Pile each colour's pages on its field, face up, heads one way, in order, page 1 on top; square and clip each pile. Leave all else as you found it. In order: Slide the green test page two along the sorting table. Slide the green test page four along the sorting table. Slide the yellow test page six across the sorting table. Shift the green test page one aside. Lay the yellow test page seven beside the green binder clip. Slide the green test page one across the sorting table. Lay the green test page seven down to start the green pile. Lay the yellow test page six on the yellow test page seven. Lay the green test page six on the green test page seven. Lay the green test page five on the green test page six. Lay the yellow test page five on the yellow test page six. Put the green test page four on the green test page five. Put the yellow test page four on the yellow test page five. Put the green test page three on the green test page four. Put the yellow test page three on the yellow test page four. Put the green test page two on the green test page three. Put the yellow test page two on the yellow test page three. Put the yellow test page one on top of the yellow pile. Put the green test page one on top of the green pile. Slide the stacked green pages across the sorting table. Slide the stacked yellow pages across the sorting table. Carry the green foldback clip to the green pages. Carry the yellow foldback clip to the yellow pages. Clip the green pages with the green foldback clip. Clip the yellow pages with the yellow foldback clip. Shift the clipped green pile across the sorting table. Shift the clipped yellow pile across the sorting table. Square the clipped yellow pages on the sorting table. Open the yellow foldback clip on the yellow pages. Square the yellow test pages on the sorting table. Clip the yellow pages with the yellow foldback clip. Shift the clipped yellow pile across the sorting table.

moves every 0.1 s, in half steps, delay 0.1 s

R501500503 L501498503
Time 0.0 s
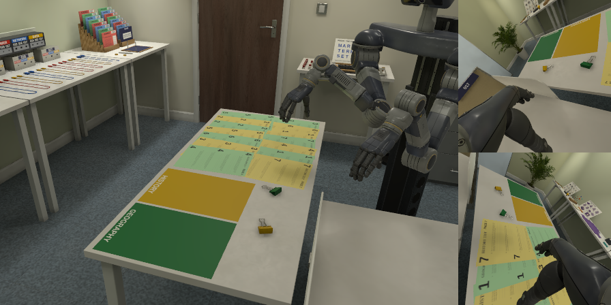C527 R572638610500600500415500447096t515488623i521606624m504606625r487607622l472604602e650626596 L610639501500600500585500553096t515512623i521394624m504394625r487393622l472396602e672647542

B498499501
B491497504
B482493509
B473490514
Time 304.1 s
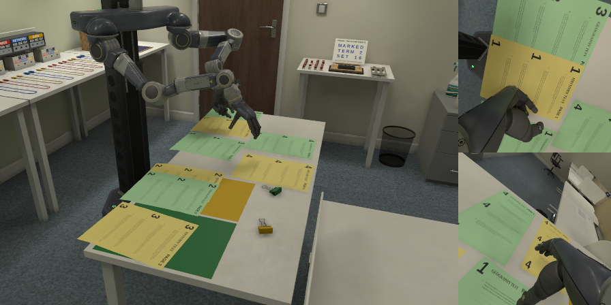C527 R517656615487599505593514467096t515488623i521606624m504606625r488607622l472604602e423620624 L503660676556552436535415461010t515471625i515436626m506456574r490460566l478461560e503588764

B446542500
B448541500
B449539500
B452537499
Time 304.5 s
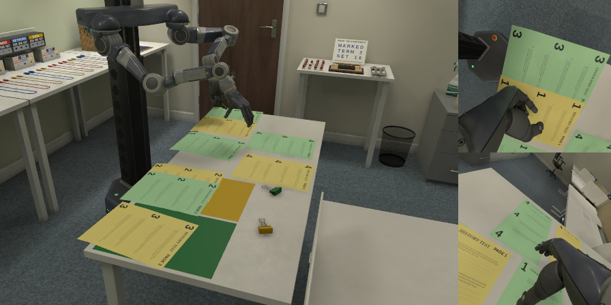C527 R511656645487599505594514467096t515488623i521606624m504606625r488607622l472604602e418620654 L497660706556552436534414461010t515471625i515436626m506456574r490460566l478461560e498588794

B456535499
B460532500
B463528500
B468525500
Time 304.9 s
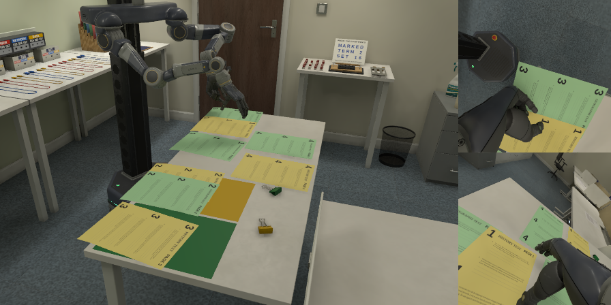C527 R507656670487599505593514467096t515488623i521606624m504606625r488607622l472604602e413620679 L493660731556552436534414461010t515471625i515436626m506456574r490460566l478461560e493588819

B474521500
B480516500
B486511499
B493506500
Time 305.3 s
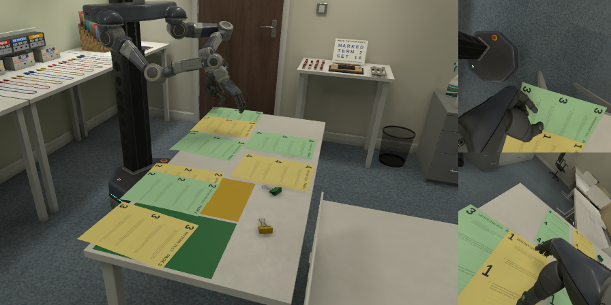C527 R504656685487599505593514467096t515488623i521606624m504606625r488607622l472604602e410620694 L490660746556552435534414461010t515471625i515436626m506456574r490460566l478461560e490588834

hold
hold
hold
hold
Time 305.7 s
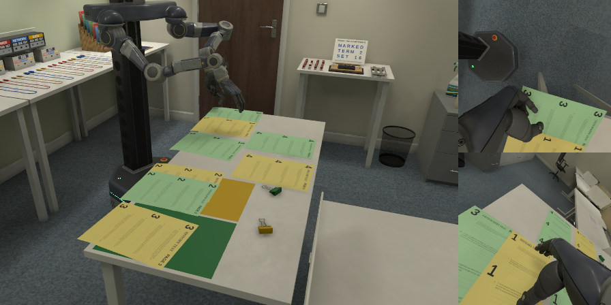C527 R504656687487599505593514467096t515488623i521606624m504606625r488607622l472604602e410620696 L490660748556552436534415461010t515471625i515436626m506456574r490460566l478461560e490588836

hold
R494504513498486499500 L462514507497492497500t500506500i500494500
R495514522496470498500 L428528510494482493500t500510500i500490500
R493518525496466498500 L415532508492480492500
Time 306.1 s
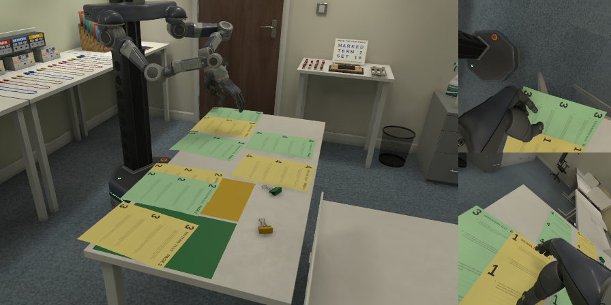C527 R504656688487599504595514471096t515488623i521606624m504606625r488607622l472604602e409621696 L487661749558551437535414463012t515472625i515435626m506456574r490460566l478461560e490590836

R493516525496466500500 L422534509492480492500t500505500
R493516525496466500500 L443540505494484493500
R494514528498464499500 L468550503497490497500
R494514528498464499500 L491560500
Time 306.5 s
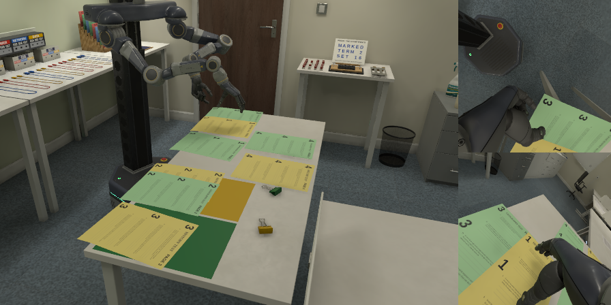C527 R503661694487599497599513497096t515488623i521606624m504606625r488607622l472604602e408623697 L472669751569544443534410472025t515481625i515426626m506456574r490460566l478461560e488609828

R493516525496466500500 L505560498e489522500
R493518525496466500500 L505538498
R493516525496468498500 L500512500
R494508515498482499500
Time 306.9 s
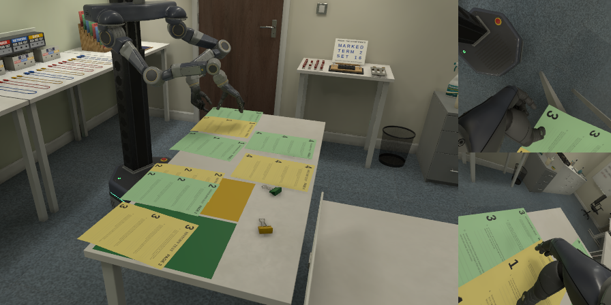C527 R502665699488599490596514523096t515488623i521606624m504606625r488607622l472604602e407625698 L472681751571544444535410473025t515481625i515426626m506456574r490460566l478461560e486614827

R496500505
hold
hold
hold
hold
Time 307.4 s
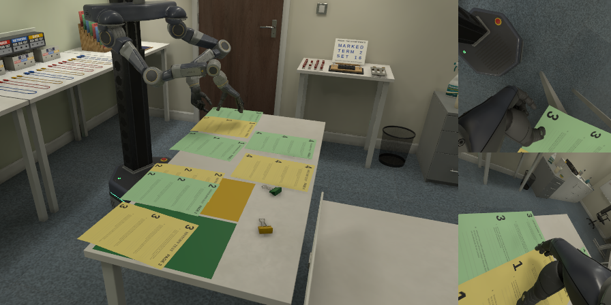C527 R502666701489599489594514531096t515488623i521606624m504606625r488607622l472604602e407625698 L472681751570544444535410473025t515481625i515426626m506456574r490460566l478461560e486614827

hold
hold
hold
R496498498
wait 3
R482532492500498500500 L519500497501506498500
R468562484 L539500495501510498500
R475558487 L543496493500512500500
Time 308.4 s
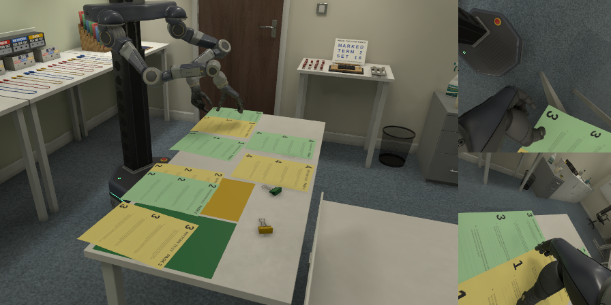C527 R500668701489599489594514532096t515488623i521606624m504606625r488607622l472604602e406627698 L473681750570544443534410472025t515481625i515426626m506456574r490460566l478461560e487612827

R491536496 L536488494500510500500
R497516501 L521472496
L510458498500502500500
R496502500 L512456497
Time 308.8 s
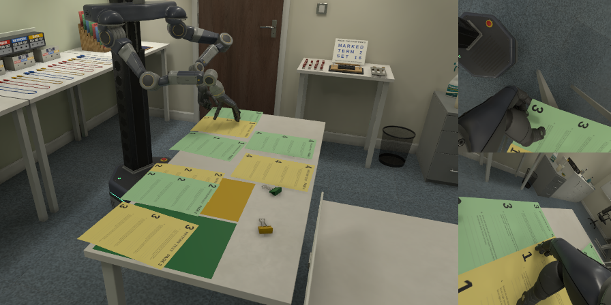C527 R497677699489599489594514532096t515488623i521606624m504606625r488607622l472604602e402631698 L481678749566544439532410470025t515481625i515426626m506456574r490460566l478461560e490603830

L520464494
L513480495
L503492497
hold
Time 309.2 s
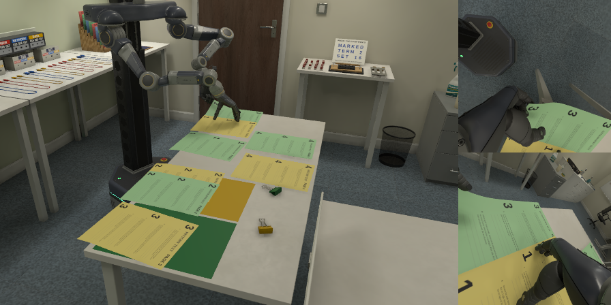C527 R497677699490599489594513532096t515488623i521606624m504606625r488607622l472604602e402631699 L485671748565544439532410470025t515481625i515426626m506456574r490460566l478461560e491597830

Rm501500500
L497500501t500494500i500505500
L497504503t500493500i500506500
L495508502t500493500i500506500
L495508502t500495500i500506500
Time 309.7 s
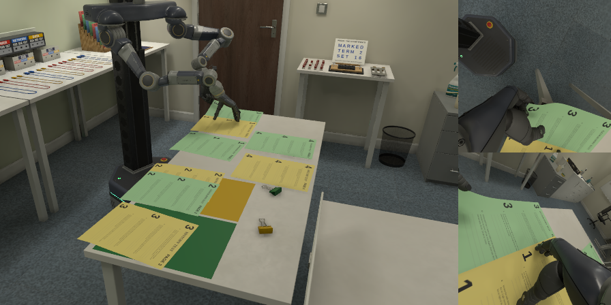C527 R497677699490599489594513532096t515488623i521606624m504607625r488607622l472604602e402631699 L485671748565544438532410470019t515477625i515429626m506456574r490460566l478461560e491597830

R496498498m500500501 L494508504t500495500i500506500
R491486485 L494508504t500495500i500506500
R485474469 L494508504t500495500i500506500
R479478445 L495508502t500495500i501506500
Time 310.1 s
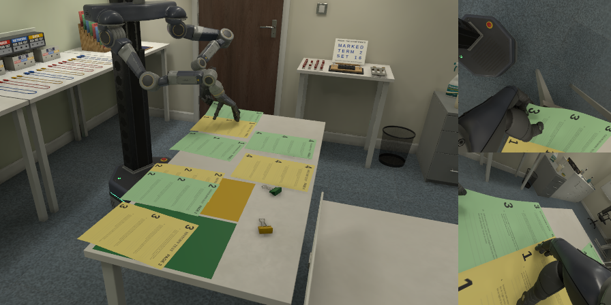C527 R497677698489599489594514532096t515488623i521606624m504607626r488607622l472604602e402631698 L484673749566544439532410470009t515470625i515436626m506456574r490460566l478461560e491598831

R474494430 L495508502t500495500i501507500
R481512450 L494508504t500495500i501507500
R490524478 L494506504t500495500i501507500
R494518493 L497504503t500495500i501507499
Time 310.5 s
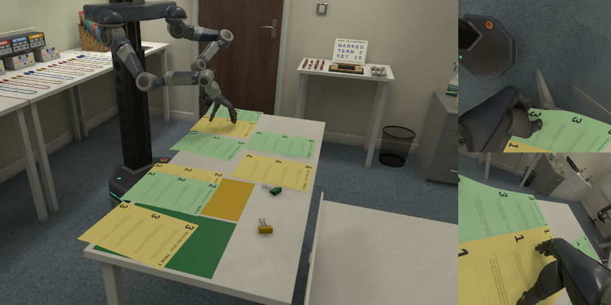C527 R493675686489599489594514532096t515488623i521606624m504607626r488607622l472604602e399631694 L483675750566544439532410470000t515465625i516443626m506456574r490460566l478461560e490600831

Lt500495500i501507499e496508505
Lt500494500i501506498
Rm499500499 Lt500492499
Lt500493498
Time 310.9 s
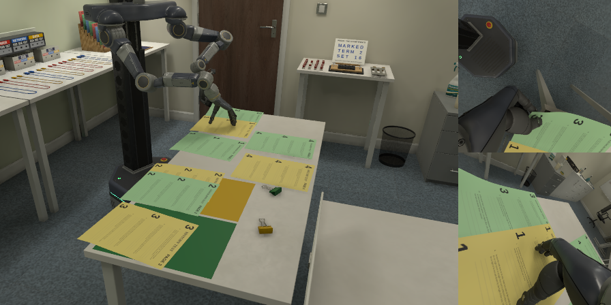C527 R492677685490599489594513532096t515488623i521606624m504607626r488607622l472604602e399631694 L483676750566544438532410470000t515462626i517448626m506456574r490460566l478461560e489601832

Lt501487496i501510497m500500498r500500498l501500498
Rm500499500 Lt501485495i502512496m500500497r500500497
Lm500500497l501500497
Rm500499501 Lm500500497r500500497
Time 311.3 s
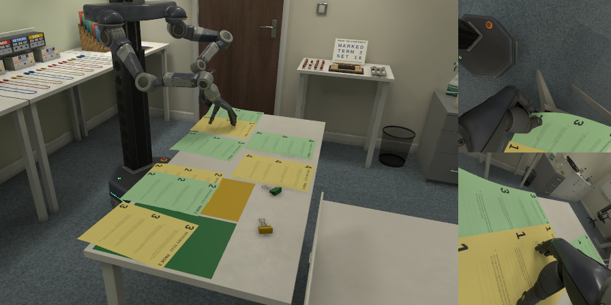C527 R492677685490599489594514532096t515488623i521606624m504607624r488607622l472604602e399631694 L483676750566544439532410470000t515462626i518449626m506456572r490460564l479461558e489601832

Lm500500497r500500497l501500497
Lm500500497
Rm500499501 L497494501m500500497r500500497l500500498
L498480504m500500497l500500498
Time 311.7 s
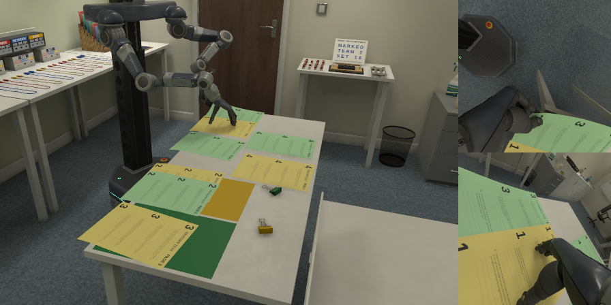C527 R492677685490599489594513532096t515488623i521606624m504607625r488607622l472604602e399631694 L483676750566544438532410470000t516462626i518449626m506456568r490460561l479461555e489601832

L501460507499500497500m500500497r500499497l500500498
L509436510495502496500m500500497l500499498
L516420514493502495500m500500497r500499498
L520414515494502493500m500499498l500499499
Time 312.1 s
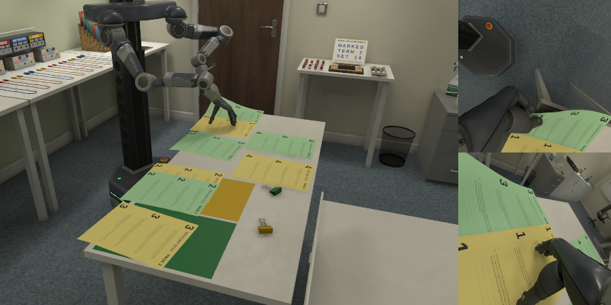C527 R492677685490599489594513532096t515488623i521606624m504606625r488607622l472604602e399631694 L485665752566541437530409472000t516462626i518449626m506456565r490459558l479460552e490595835

Rm500499500 L520412515492502492500r500499499l500499499
L520410513492502492500
L522410510493502490500r499499499l500499499e470424537
L527408503491502490500r499499499e463428534
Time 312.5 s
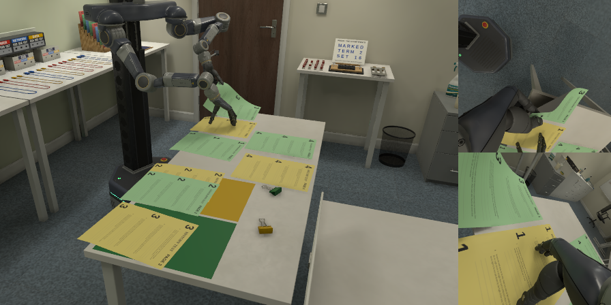C527 R492677685490599489594513532096t515488623i521606624m504607625r488607622l472604602e399631694 L490645755567535434525406476000t516462626i518449626m506455563r490458557l478459551e486577844

L531408499491500491500e461448539
L532406497491500491500r500499499e459472539
R496492498 L535406496491500490500e465496539
R491460491 L535406496491500490500e474516534
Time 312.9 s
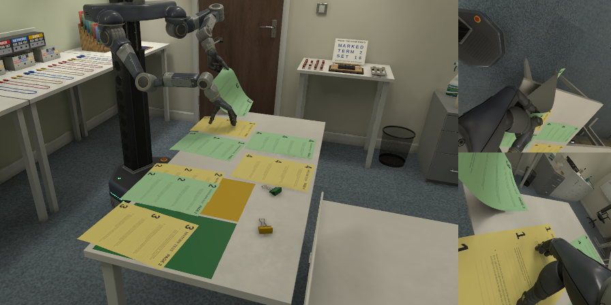C527 R492677685490599489594514532096t515488623i521606624m504607625r488607622l472604602e399631694 L497624755569526432518403482000t516462626i518449626m506455563r490458556l478458551e477564853

R484428482500502500500 L534408493489500491500e481514524
R461428474503510499500m500501500 L536414488489500491500e491506509
R436444467504520500500 L538424479491500490500e513518490
R418460462504526502500 L540442463494500493500e533514469
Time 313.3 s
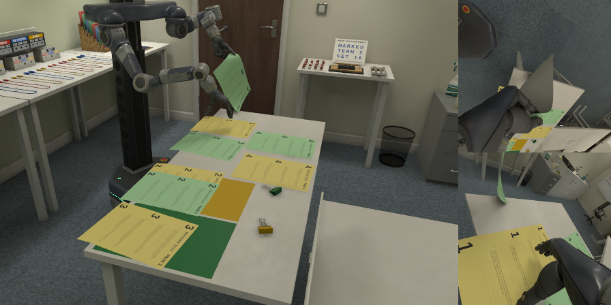C527 R486664680489599490595513527096t515488623i521606624m504606625r488607622l472604602e397631691 L506605753570516430512401488000t516462626i518449626m506455563r490457556l478458551e472566858

R411468459504528502500 L545462448495500496500
R407470459504528502500 L551480433497502497500
R407470459504530502500e446526494 L554492421497502497500e558518423
R407470459504530502500 L554496417497500497500e559534417
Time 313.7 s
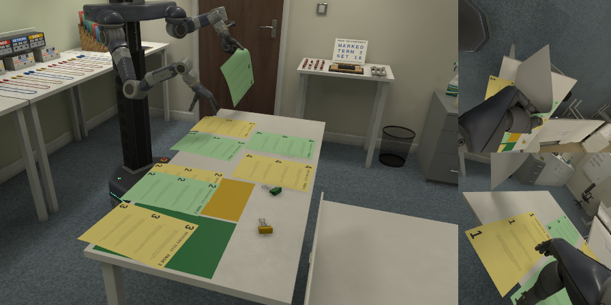C527 R467657671488599495599513506096t515488623i521606624m504606625r488607622l472604602e385639689 L517597740569512429509401491000t516462626i518449626m506455563r490457556l478458551e481567849

R406470461505528502500 L552500418e548522416
R406470461506528501500 L552500418499500497500e537506416
R413472464504526500500 L552500416e531504415
R448484479502516501500 L552498416497502497500e525510419
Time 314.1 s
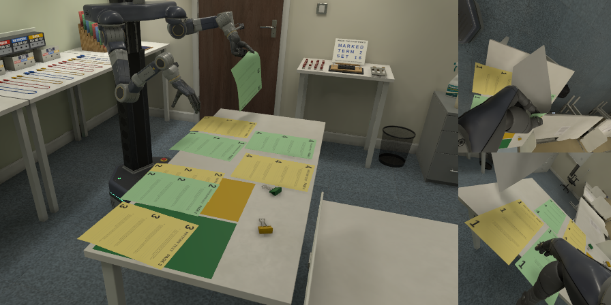C527 R447650663487599502598513485096t515488623i521606624m504606625r488607622l472604602e374643689 L529597721570511429507401492000t516462626i518449626m506455563r490457556l478458551e492571830

R484496493 L550500417e519510417
L544500415e514506414
L534500412499500497500e508504407
L520498406e501502404
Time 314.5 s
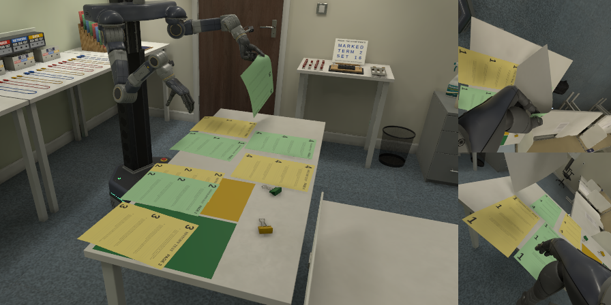C527 R443649661487599503597513480096t515488623i521606624m504606625r488607622l472604602e372644689 L541597702569509428506400493000t516462626i518449626m506455563r490457556l478458551e496573812

L508498403
L500498402
L498498410
L497498448
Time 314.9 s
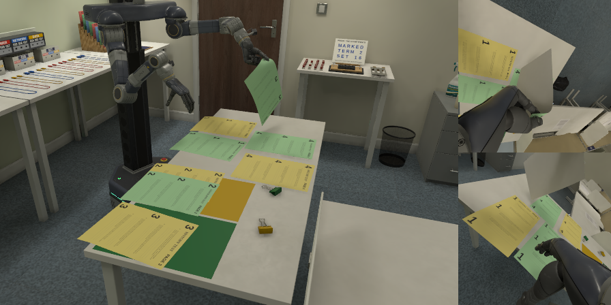C527 R443649661487599502597513481096t515488623i521606624m504606625r488607622l472604602e372644689 L543597680569508428505400493000t516462626i518449626m506455563r490457556l478458551e495573790

L497500488
hold
L498498504
hold
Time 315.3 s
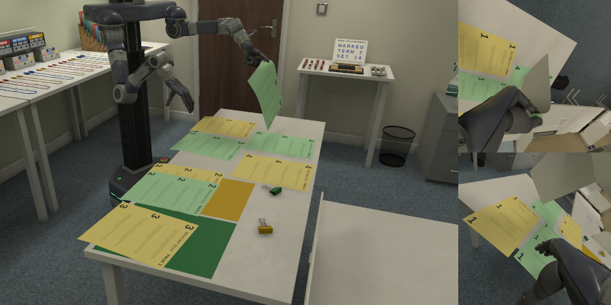C527 R443649661487599502597513481096t515488623i521606624m504606625r488607622l472604602e372644689 L543597676569508428505400494000t516462626i518449626m506455563r490457556l478458551e493574783

hold
hold
B501499500
B506498500
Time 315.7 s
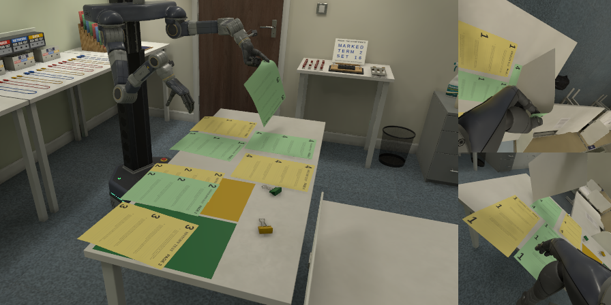C527 R443649661487599503597513481096t515488623i521606624m504606625r488607622l472604602e372644689 L543597676569508428505400494000t516462626i518449626m506455563r490457556l478458551e493574783

B514496500
B522493501
R502502496 B529490501
B535488501
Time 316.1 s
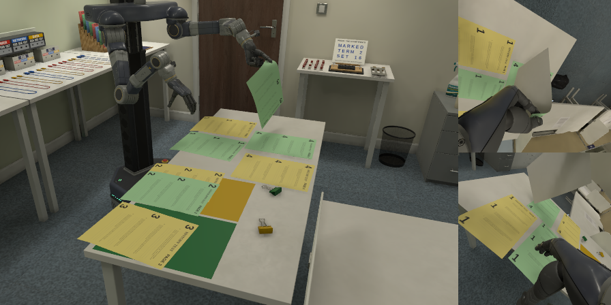C527 R447649655487599502597513481096t515488623i521606624m504606625r488607622l472604602e375644684 L547597670569508428505400494000t516462626i518449626m506455563r490457556l478458551e496574777

B541486501
B545485502
B548484502
B551483501
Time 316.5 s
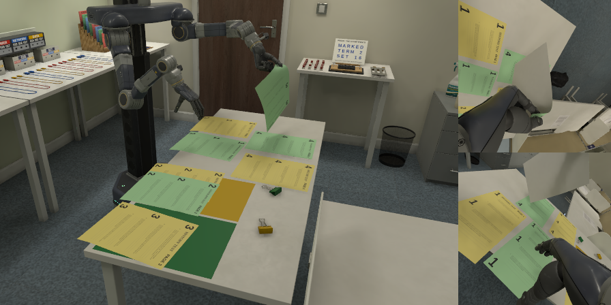C527 R457649638487599502597513481096t515488623i521606624m504606625r488607622l472604602e385644667 L557597653570508429505400494000t516462626i518449626m506455563r490457556l478458551e505574762

B553482501
B553482502
B551483502
B549483501
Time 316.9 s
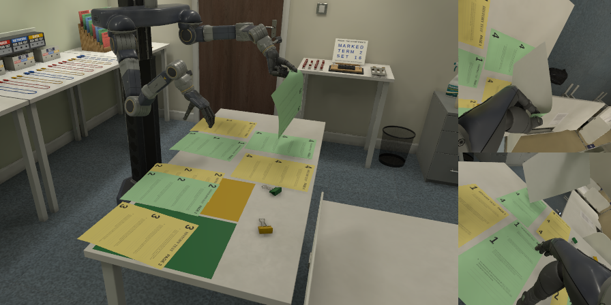C527 R471649616487599503597513482096t515488623i521606624m504606625r488607622l472604602e397644646 L570597632570508429505400494000t516462626i518449626m506455563r490457556l478458551e518574741

B545484501
B541486501
B535489501
B529491501
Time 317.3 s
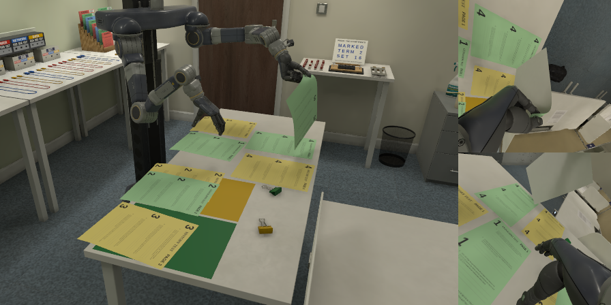C527 R481649599487599503597513482096t515488623i521606624m504606625r488607622l472604602e408644628 L580597615570508429505400494000t516462626i518449626m506455563r490457556l478458551e529574723

B522492501
B515495501
B507498500
hold
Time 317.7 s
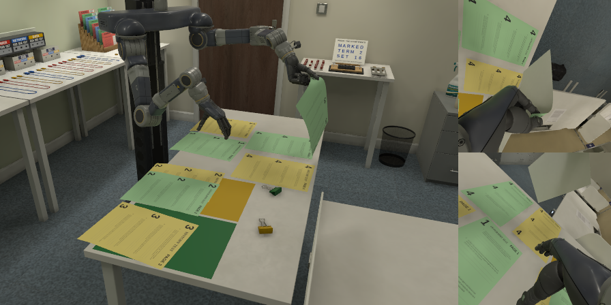C527 R486649591487599503598513482096t515488623i521606624m504606625r488607622l472604602e414644618 L586597607571508430505400494000t516462626i518449626m506455563r490457556l478458551e534573714

hold
hold
hold
hold
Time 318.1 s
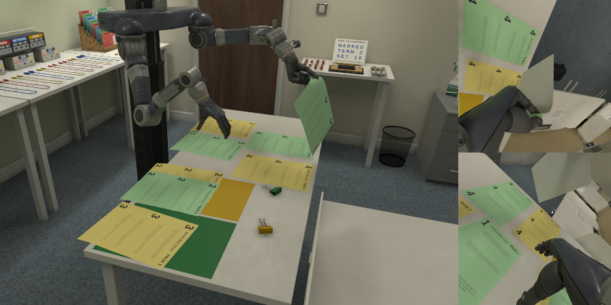C527 R486649592487599502597513482096t515488623i521606624m504606625r488607622l472604602e414644618 L585597608570508429505400494000t516462626i518449626m506455563r490457556l478458551e535574714

hold
hold
hold
hold
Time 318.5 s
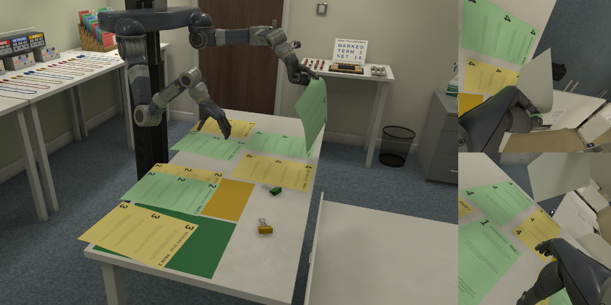C527 R486649591487599502597513482096t515488623i521606624m504606625r488607622l472604602e414644618 L585597607570508429505400494000t516462626i518449626m506455563r490457556l478458551e534574714

hold
hold
L479518519
L459538539499502502500
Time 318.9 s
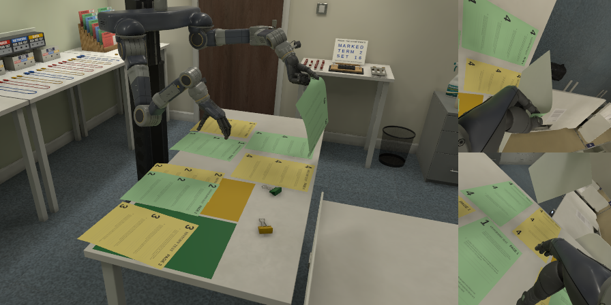C527 R486649591487599502597513482096t515488623i521606624m504606625r488607622l472604602e414644618 L585597608570508429505400494000t516462626i518449626m506455563r490457556l478458551e535574714

L454548550501502503500
L455552552
L454556554503500503500e508518547
L453560556505500504500e505514548
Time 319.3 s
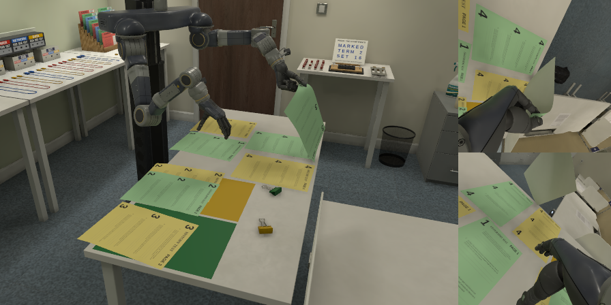C527 R486649591487599502597513482096t515488623i521606624m504606625r488607622l472604602e414644618 L575609619570510429507400493000t516462626i518449626m506455563r490457556l478458551e537578725

L452560560507500505500e503518547
L451558561506500507500
L451556561506500507500
L451556561507500505500
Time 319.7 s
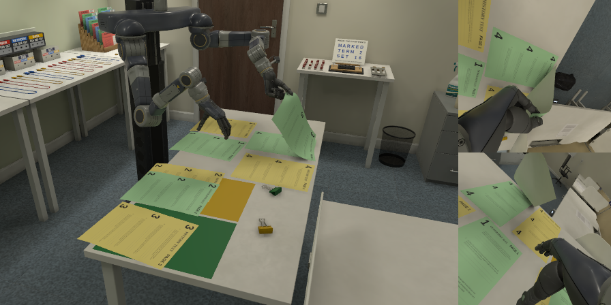C527 R486649591487599502597513482096t515488623i521606624m504606625r488607622l472604602e415645618 L564623632569516429511401489000t516462626i518449626m506455563r490457556l478458551e538582736

L454558560507500505500
R505500504 L455562557506500507500
R536504518500502500500 L457566553506500507500
R568506534500506500500 L458570549507500505500
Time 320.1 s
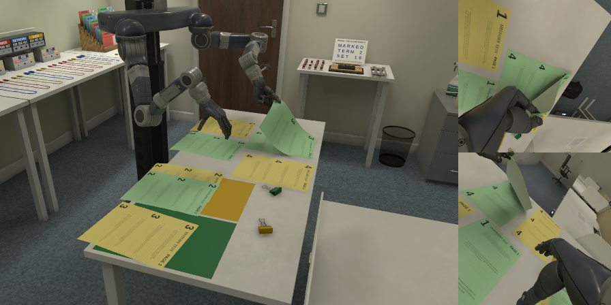C527 R488649592487599503597513482096t515488623i521606624m504606625r488607622l472604602e415644618 L554637645568522430515402484000t516462626i518449626m506455563r490457556l478458551e537588746

R583508541500508500500 L462572547508500506500
R586510542500506500500 L466572542508498508500
R584508542498506499500 L470570537508498508500
R583508541498506499500 L472568534509500509500
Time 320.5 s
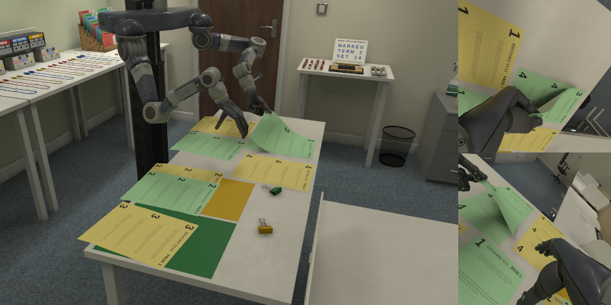C527 R506652601486599503596514477096t515488623i521606624m504606625r488607622l472604602e424641618 L546653655567529432521404479000t516462626i518449626m506455563r490457556l478458551e535596752

R583508541501506498500 L476566529509500509500
R583510541501506498500 L481562524508500508500
R584510542500508500500 L483552519506500507500
R584508542500508500500 L488542512
